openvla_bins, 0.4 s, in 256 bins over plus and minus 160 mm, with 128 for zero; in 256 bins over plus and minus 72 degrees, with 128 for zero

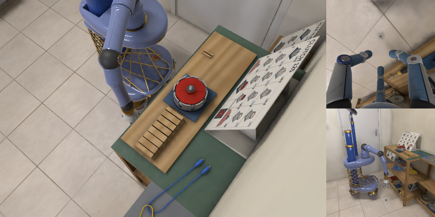R -186 81 1676, 4 41 91, 91 36 -20, 46, tips 0 -31 146, 27 15 147, -27 16 146. Base. Camera 1838, -5 -41 -91

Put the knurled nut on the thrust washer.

129 139 153 128 128 128 82 128 128 128 128 128 128 128 128 128 128 128 128
